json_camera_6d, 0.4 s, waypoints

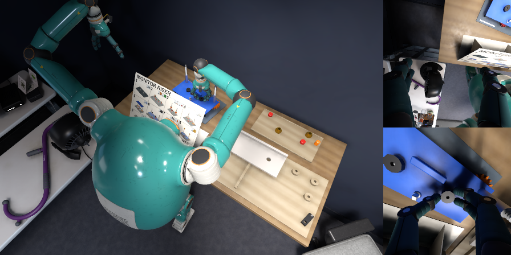R 55 -168 1246, 5 54 84, 99 8 -11, 24, tips 0 -21 145, 12 20 146, -12 20 146. L -386 -361 1025, 3 54 84, 88 39 -29, 126, tips 0 75 145, 12 -74 147, -12 -74 147. Base. Camera 1876, -3 -54 -84
{"right": {"position": [0.055, -0.168, 1.246], "rotation": [0.127, -0.840, 0.528, 0.991, 0.083, -0.107], "gripper": 0.024, "thumb": [0.000, -0.021, 0.145], "index": [0.012, 0.020, 0.146], "middle": [-0.012, 0.020, 0.146]}, "left": {"position": [-0.386, -0.361, 1.025], "rotation": [0.483, -0.742, 0.464, 0.875, 0.391, -0.286], "gripper": 0.126, "thumb": [0.000, 0.075, 0.145], "index": [0.012, -0.074, 0.147], "middle": [-0.012, -0.074, 0.147]}, "base": [0.000, 0.000, 0.000]}

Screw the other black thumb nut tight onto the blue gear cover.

{"right": {"position": [0.056, -0.168, 1.245], "rotation": [-0.607, -0.659, 0.443, 0.794, -0.529, 0.300], "gripper": 0.020, "thumb": [0.000, -0.020, 0.145], "index": [0.012, 0.019, 0.146], "middle": [-0.012, 0.019, 0.147]}, "left": {"position": [-0.386, -0.360, 1.025], "rotation": [0.483, -0.742, 0.464, 0.875, 0.390, -0.286], "gripper": 0.126, "thumb": [0.000, 0.075, 0.145], "index": [0.012, -0.074, 0.147], "middle": [-0.012, -0.074, 0.147]}, "base": [0.000, 0.000, 0.000]}
